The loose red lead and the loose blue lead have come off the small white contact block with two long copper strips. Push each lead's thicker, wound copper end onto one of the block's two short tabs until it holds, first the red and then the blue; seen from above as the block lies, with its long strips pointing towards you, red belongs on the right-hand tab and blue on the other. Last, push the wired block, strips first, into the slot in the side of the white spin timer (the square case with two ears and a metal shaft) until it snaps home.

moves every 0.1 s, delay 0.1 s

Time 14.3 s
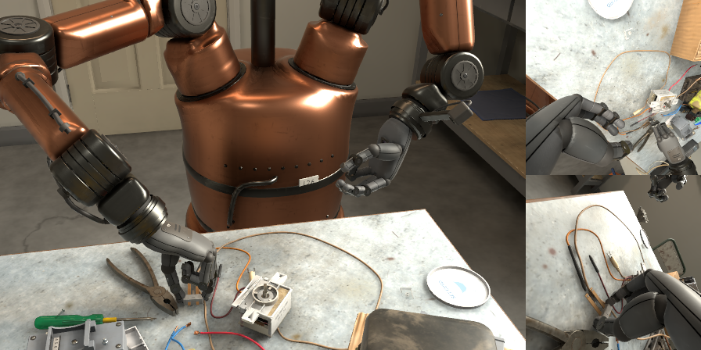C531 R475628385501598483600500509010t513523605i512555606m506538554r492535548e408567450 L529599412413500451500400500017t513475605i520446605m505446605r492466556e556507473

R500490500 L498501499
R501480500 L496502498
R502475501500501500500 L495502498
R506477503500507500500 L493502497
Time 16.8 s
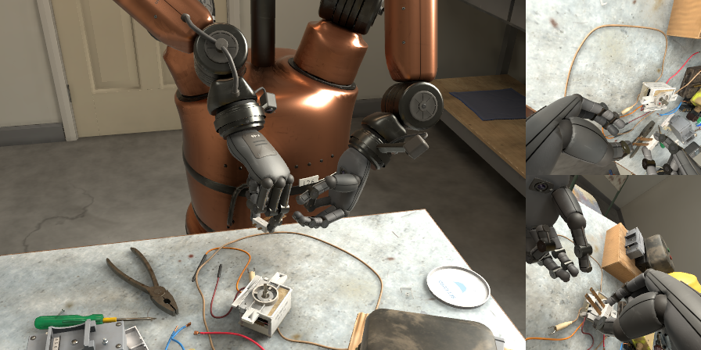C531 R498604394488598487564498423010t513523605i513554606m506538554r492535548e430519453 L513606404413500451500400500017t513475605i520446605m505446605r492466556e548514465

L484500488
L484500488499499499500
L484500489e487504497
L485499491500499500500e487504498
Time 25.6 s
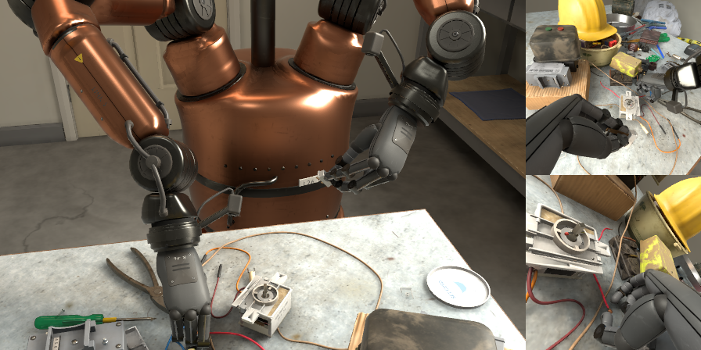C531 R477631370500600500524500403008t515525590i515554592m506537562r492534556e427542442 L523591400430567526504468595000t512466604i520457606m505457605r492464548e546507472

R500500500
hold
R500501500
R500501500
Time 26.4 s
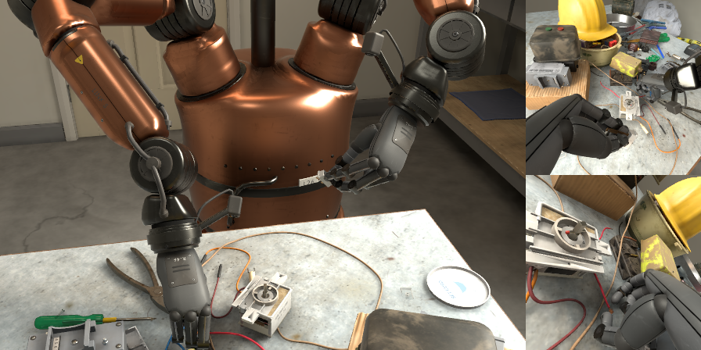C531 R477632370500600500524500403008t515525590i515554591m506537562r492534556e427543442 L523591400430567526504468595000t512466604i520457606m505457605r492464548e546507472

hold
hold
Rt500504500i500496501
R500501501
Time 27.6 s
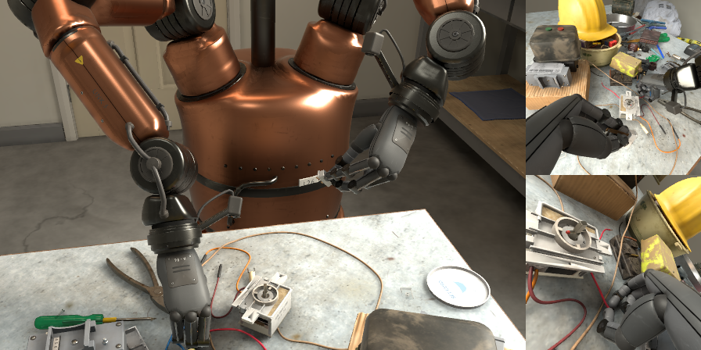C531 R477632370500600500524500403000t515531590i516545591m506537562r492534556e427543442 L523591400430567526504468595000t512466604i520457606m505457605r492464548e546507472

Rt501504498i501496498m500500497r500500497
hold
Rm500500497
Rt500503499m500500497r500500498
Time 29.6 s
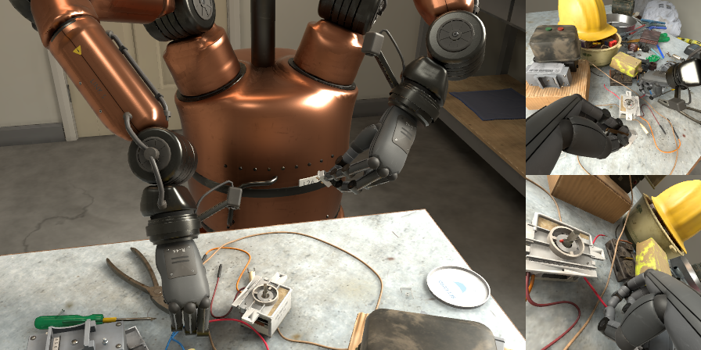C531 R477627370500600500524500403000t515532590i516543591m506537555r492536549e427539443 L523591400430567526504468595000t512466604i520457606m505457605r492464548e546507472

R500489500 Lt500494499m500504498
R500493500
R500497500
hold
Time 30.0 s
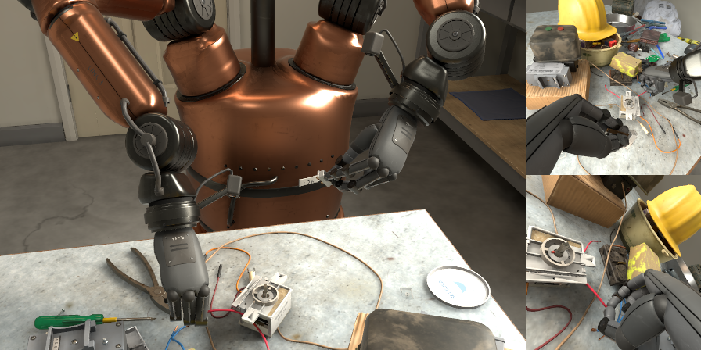C531 R477624370500600500524500403000t515532590i516543591m506537556r492535550e428537444 L523591400430567526504468595000t512467605i520457606m505457605r492464548e546507472

hold
R495495499500500499500 L500499500501500502500
R489490498500500498500 L499499499502499504500t500493497
R482485496500500497500 L498498499503498505500
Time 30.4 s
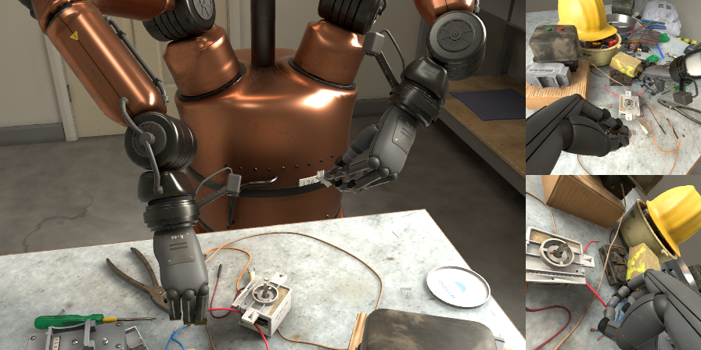C531 R476622369501600500524500403000t515532590i516543591m506537556r492535550e426536445 L523591400429565526504467594000t512466605i520457606m505457605r492464548e547508471

R477481495501500496500 L498498499504497506500
R475476495501501493500 L499498498505497508500
R478474496502501490500 L498498498505497509500
R487477498503501487500 L498498499505498509500
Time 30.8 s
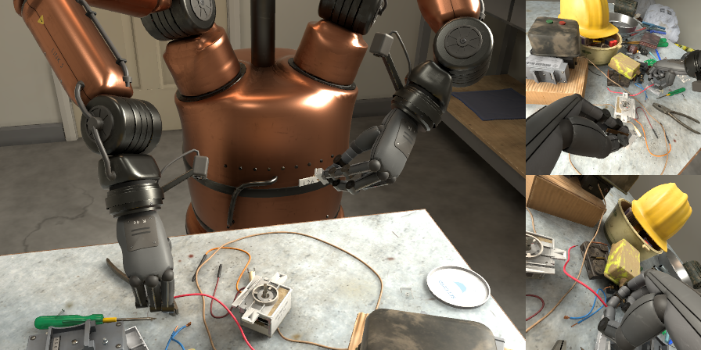C531 R468615368507600501523499403000t515532590i516543591m506537556r492535550e421533449 L522590399423558527504462592000t512466604i520457606m505457605r492464548e548509470

R497482501503501484500 L498497499505497509500
R502484503503501482500 L498497498505497509500
R503484504503502482500 L498498498505497509500
R503484504503502482500 L497498498505497509500
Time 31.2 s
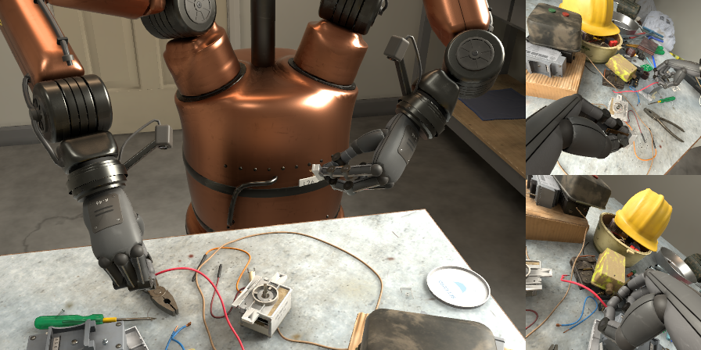C531 R466606368529595505521498402000t515532590i516543591m506537556r492535550e411538453 L521589399415545528506456590000t512466604i520457606m505457605r492464548e550512468

R504484503503501482500 L498498498505497508500
R504485503503501482500e483524507 L498498499505497508500
R504485503503502483500e485523507 L498498499505497509500
R503485504503502483500 L498497499505497509500
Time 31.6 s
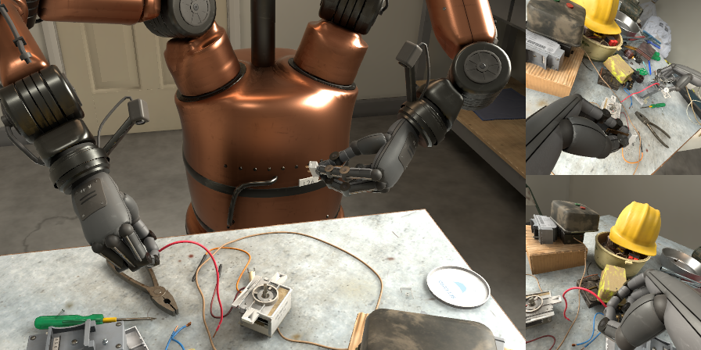C531 R468599369556582508518497402000t515532590i516543591m506537556r492535550e402548457 L519587398408530526508449586000t512466604i520457606m505457605r492464548e553515465

R503485504503502482500 L498498499505497509500
R504485504503501482500 L497498499505497509500
R505485504503501482500 L497498498505497509500
R507486505503502482500 L498497498505497508500
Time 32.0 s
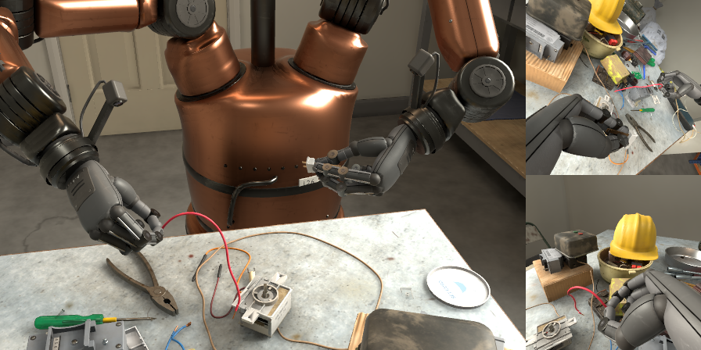C531 R470592371574567509515497401000t515532590i516543591m506537556r492535550e398555460 L518586397404517524511445583000t512466604i520457606m505457605r492464548e554517464

R508486506503502482500 L498498499505498508500
R511486508503501482500 L497498499505498509500
R512487508503501483500 L498498499505497509500
R513487509503502483500 L497497499505497509500
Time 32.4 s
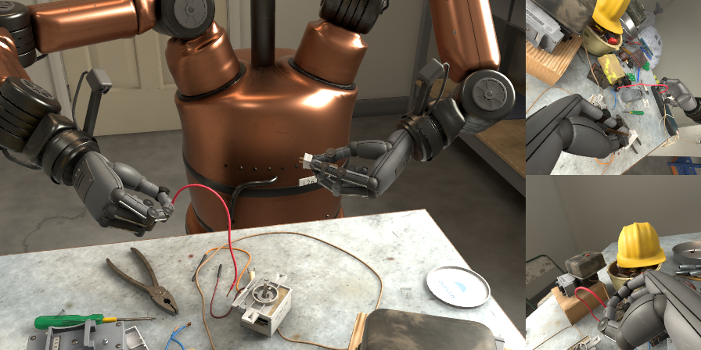C531 R474586373589545510512498401000t515532590i516543591m506537556r492535550e395564462 L517585396402503521516441579000t512466604i520457606m505457605r492464548e556519463

R512486509503502482500 L497498499505497509500
R513486509503501482500 L497498499505497509500
R513487509503501482500 L497498499505497508500
R513487509502502482500 L497498499505497508500t501493498
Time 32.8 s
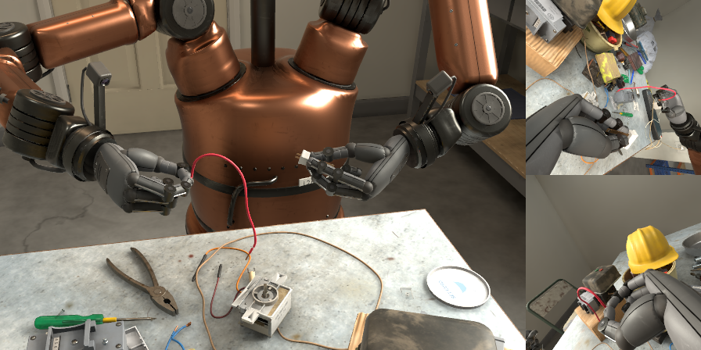C531 R480579377598520509509500400000t515532590i516543591m506537556r492535550e394574464 L516584396402488517520437575000t512466604i520457606m505457605r492464548e558521461

R513487509503502482500 L497498499505497509500
R513487509503502483500 L497498499505497509500e499505497
R514487509503501483500 L497498499505497509500
R514487509503501482500 L497497499505497508500
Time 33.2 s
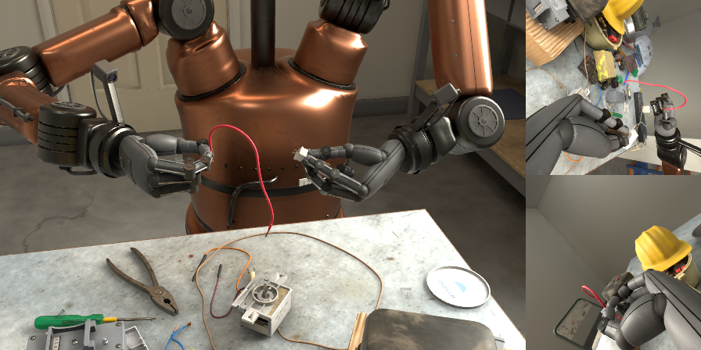C531 R486573380600494506506502400000t515532590i516543591m506537556r492535550e396585465 L515582395404475511525435571000t512466605i520457606m505457605r492464548e559523460

R514487509503502482500 L497497499505497508500
R514487509503502482500 L497498499505498509500
R514487509503501482500 L497498499505498509500
R514489508502501483500 L497498499505497509500
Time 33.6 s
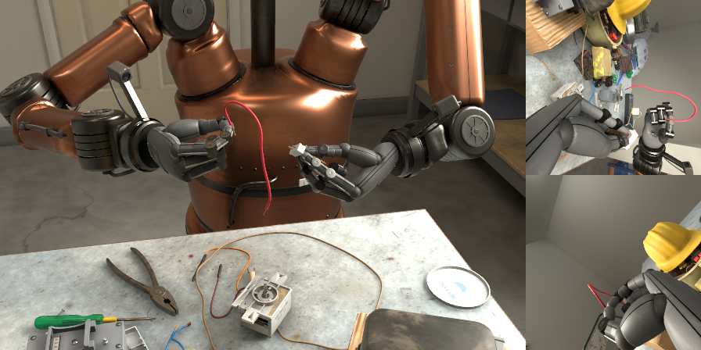C531 R493566385593464503505506400000t515532590i516543591m506537556r492535550e403601466 L513581394408461504532433567000t512466605i520457606m505457605r492464548e560526459

R515490507502502483500 L497497500505497508500
R516493505503502482500 L497498499505497507500
R515495503503502483500 L498498499504498507500
R512496502502501487500 L499499500503499505500
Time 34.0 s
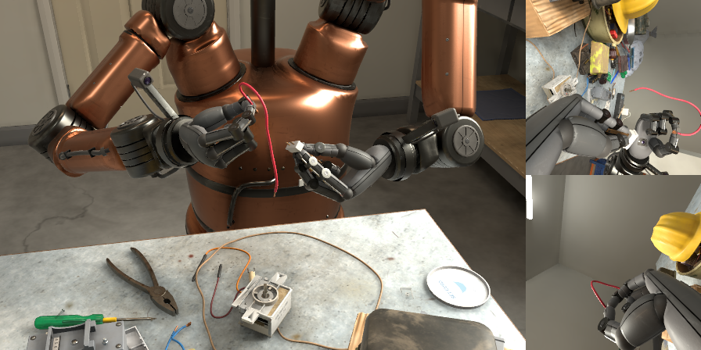C531 R499561387581441499504508400000t515532590i516543591m506537556r492535550e417617466 L512580393413450497537432563000t512466605i520457606m505457605r492464548e561527459

R509497501502501491500e518513500 L499499500502499503500
R507499500503502493500e503498496 L498499500501499502500
R506497502501501492500e496491493 L498499500501499503500
R507496504500500491500e498493493 L499499500502499503500
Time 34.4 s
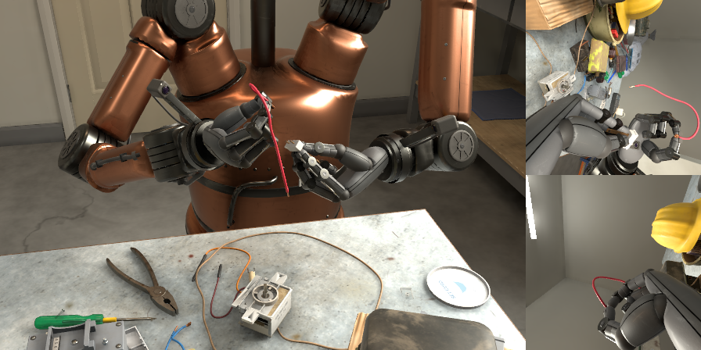C531 R502560387573432494503511401000t515532590i516543591m506537556r492535550e421619465 L511579393416446494540432562000t512466605i520457606m505457605r492464548e561528458

R506497503500499493500e502497495 L499499500502499502500
Re502499498
R501499500500500499500
R500500500
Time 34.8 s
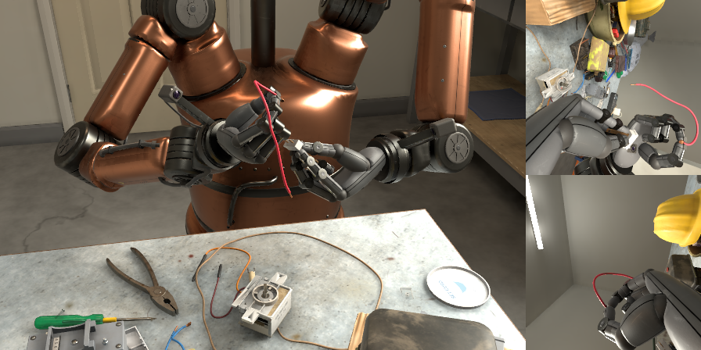C531 R504559388567426495505510401000t515532590i516543591m506537556r492535550e421618464 L511579393418444492541432561000t512466605i520457606m505457605r492464548e561528458

hold
hold
hold
hold
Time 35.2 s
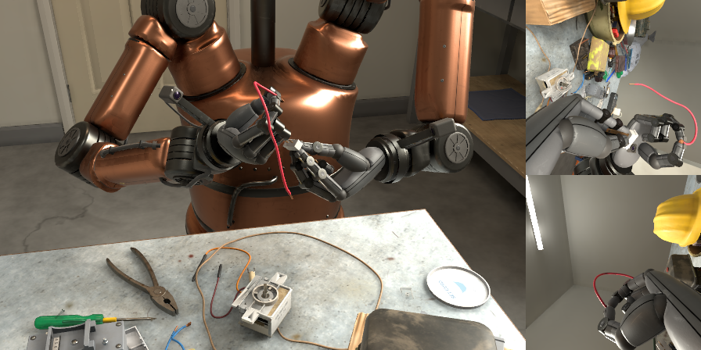C531 R504559388567426495505511401000t515532590i516543591m506537556r492535550e421618464 L511579393418444492541432561000t512466605i520457606m505457605r492464548e561528458

hold
hold
hold
hold
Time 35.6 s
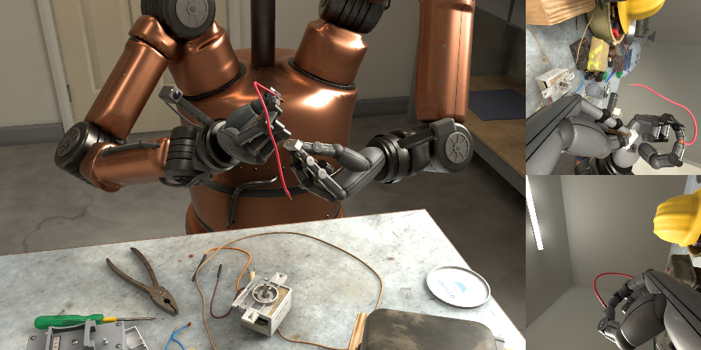C531 R504559388567426495505511401000t515532590i516543591m506537556r492535550e421618464 L511579393418444492541432561000t512466605i520457606m505457605r492464548e561528458

hold
hold
R498504503
R497510505499499501500e499508509
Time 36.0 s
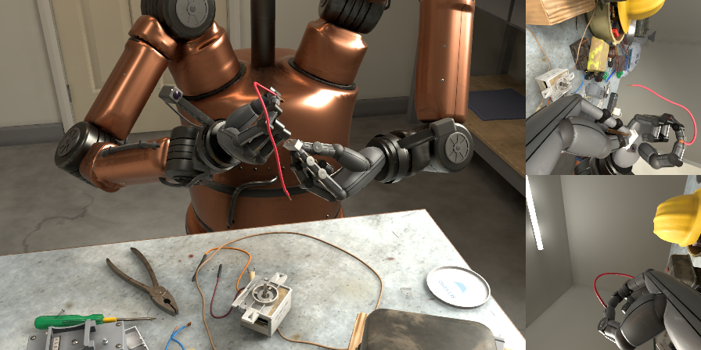C531 R503559388567426495505510401000t515532590i516543591m506537556r492535550e421619465 L511579393418444492541432561000t512466605i520457606m505457605r492464548e561528458

R496515506498497502500e490499507
R496517507498497502500e479485502
R496517508498497502500e474476498
R497517508498497502500e477475496
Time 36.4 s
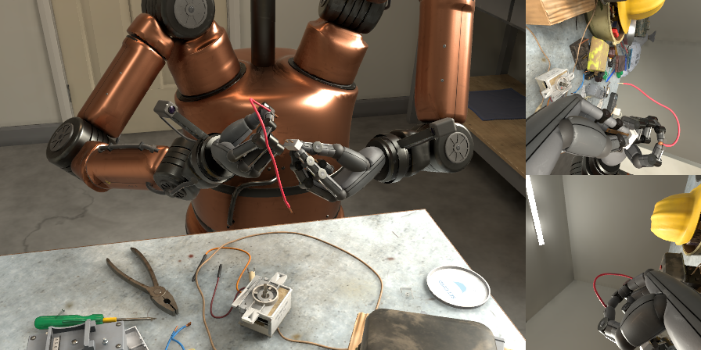C531 R502566391569427499508508401000t515532590i516543591m506537556r492535550e417617466 L511579393418444492541432561000t512466605i520457606m505457605r492464548e561528458

R500514507e486484497
R504511505e495493497
R505507503e500496496
R504505502e500496497
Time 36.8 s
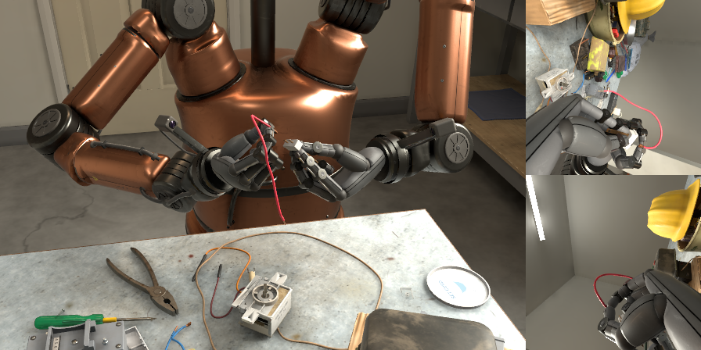C531 R503572393569428502510507401000t515532590i516543591m506537556r492535550e411610465 L511579393418444492541432561000t512466605i520457606m505457605r492464548e561528458

R503503501e500497498
Re500499499
hold
hold
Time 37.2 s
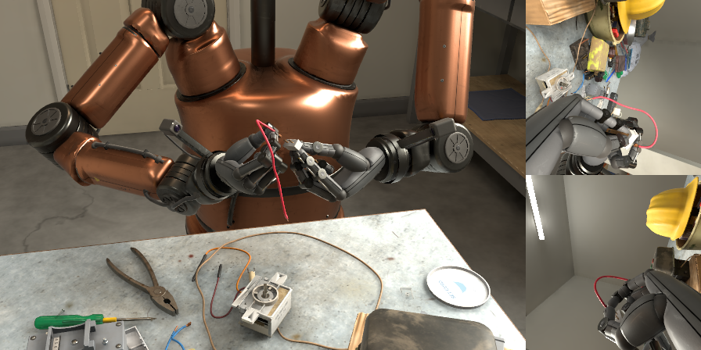C531 R503573393570428502509507401000t515532590i516543591m506537556r492535550e411609464 L511579393418444492541432561000t512466605i520457606m505457605r492464548e561528458

hold
hold
hold
hold
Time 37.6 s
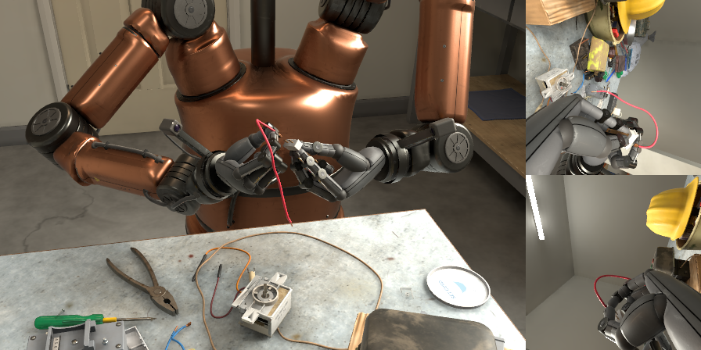C531 R503573394570428502510507401000t515532590i516543591m506537556r492535550e411609464 L511579393418444492541432561000t512466605i520457606m505457605r492464548e561528458

hold
hold
hold
hold
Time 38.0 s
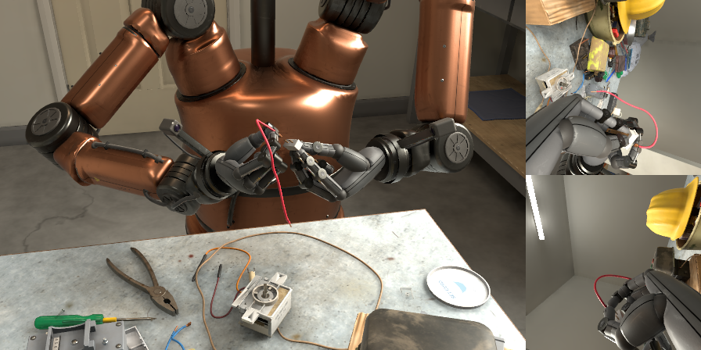C531 R503573394570428502510507401000t515532590i516543591m506537556r492535550e411609464 L511579393418444492541432561000t512466605i520457606m505457605r492464548e561528458

hold
hold
hold
L499499501
L498498501
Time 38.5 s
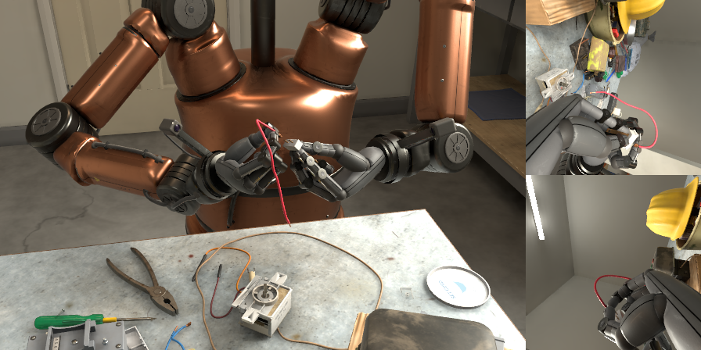C531 R503573394570428502510507401000t515532590i516543591m506537556r492535550e411609464 L511579393418444492541432561000t512466605i520457606m505457605r492464548e561528458

L498498501
L498498500
L498498500
L499498500t502492498m500503499
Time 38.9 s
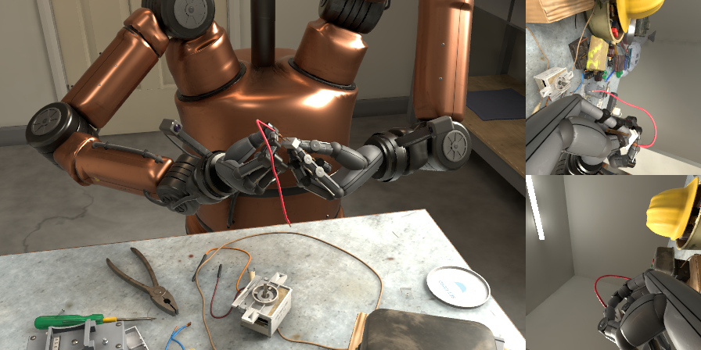C531 R503573394570428502510507401000t515532590i516543591m506537556r492535550e411609464 L510578393418444492541432561000t512466605i520457606m505457605r492464548e561527458

L499498500
L499498500
hold
hold
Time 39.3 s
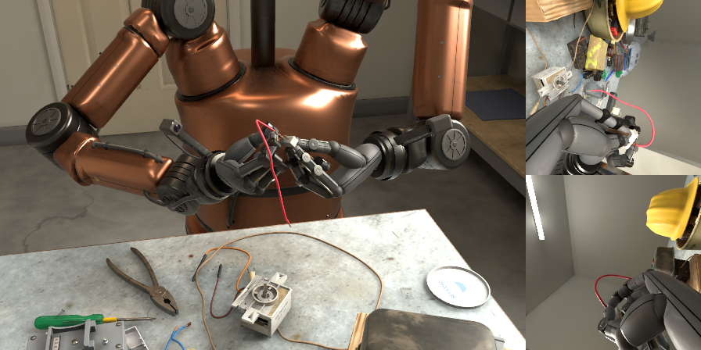C531 R503573394570428502510507401000t515532590i516543591m506537556r492535550e411609464 L510578393418444492541432561000t513466605i520457606m505457606r492464548e560527459

hold
hold
hold
hold
L499499500
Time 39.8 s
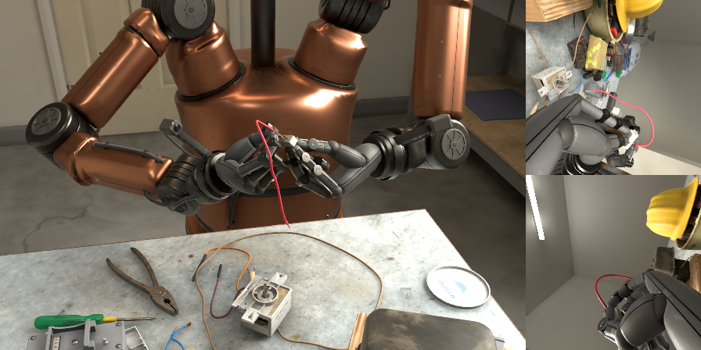C531 R503573394570428502510507401000t515532590i516543591m506537556r492535550e411609464 L510578393418444492541432561000t513466605i520457606m505457606r492464548e560527459

hold
hold
hold
Rt500503499i500497499
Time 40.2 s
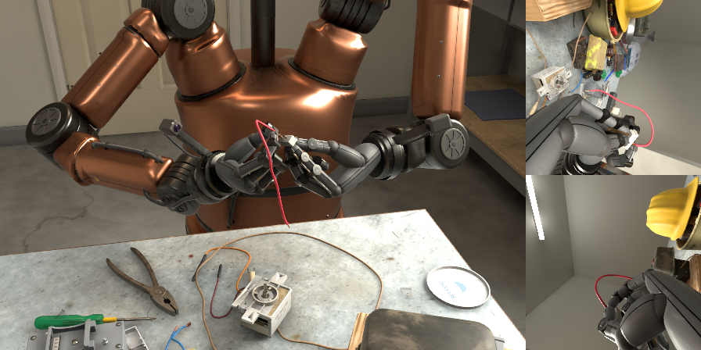C531 R503573394570428502510507401000t515532590i516543591m506537556r492535550e411609464 L510578393418444493541432561000t513466605i520457606m505457606r492464548e560527459

Rm500500499r500500499
Ri501496498r500501498
Rt501504498m500501498
hold
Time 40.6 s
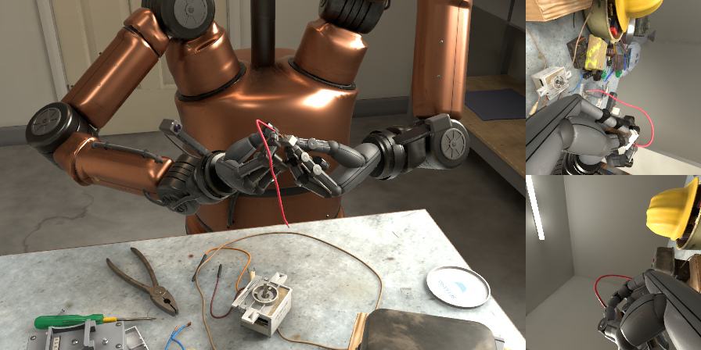C531 R503573394570428502510507401000t515532590i516543591m506537555r492536549e411609464 L510578393418444492541432561000t513466605i520457606m505457606r492464548e560527459

hold
hold
L499499501501499501500
L498499501502498503500
L498499501502498503500
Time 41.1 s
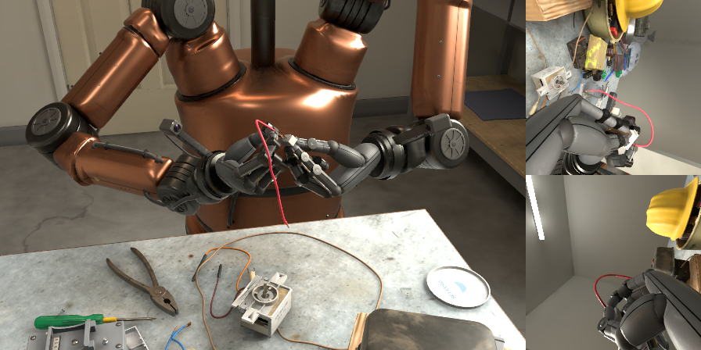C531 R503573393570428502510507401000t515532590i516543591m506538554r492536548e411609464 L509577393418443491541432561000t513466605i520457606m505457606r492464548e560527459

L498499501502498502500
L497498501502498502500
Rt500505498i500496498m500500499r500500499 L496497502501498502500
Rt500506497i501495497 L496497501501498501500t501491497m499504498
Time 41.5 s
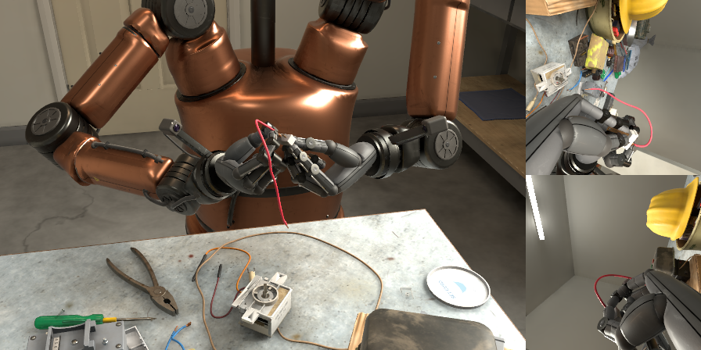C531 R503572393570428502509507401000t515532590i517543591m506538554r492536548e411609464 L509577393420441487541432560000t513466605i520457606m505457606r492464548e560526459

R501500501t500507497i501494497 L496496501501499501500t501490496i499504498m499505497
Rt500507496i501493496 L495496501501499502500r500500499
Rt499508495i500492495m500500499 L495497501501499502500
Rt499510494i500491494 L496497501
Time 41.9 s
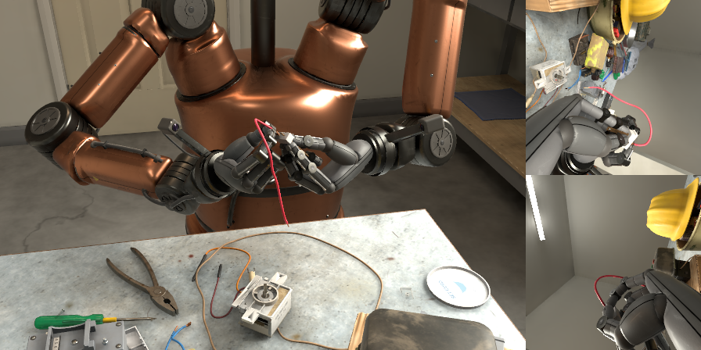C531 R503572393569428502509507401000t517533590i518543591m506538553r492536547e410609464 L508577393422439484541432560000t512466604i520457606m505457605r492464548e560526459

hold
Rr500501499
L496497500
hold
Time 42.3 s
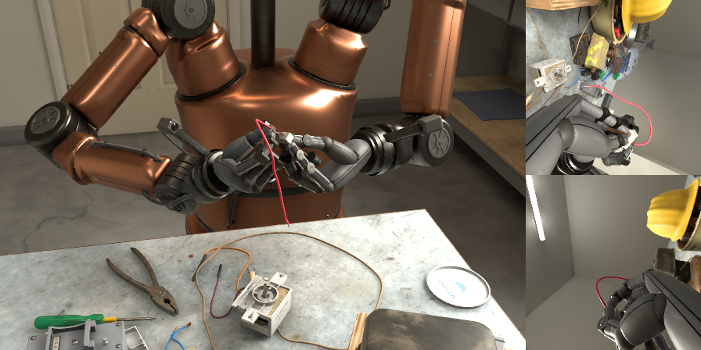C531 R503572393569428502509507401000t516533590i516543591m506538553r492536547e410609464 L508577393423439484541431560000t512465604i520457605m505457605r492464547e560525459

hold
hold
hold
hold
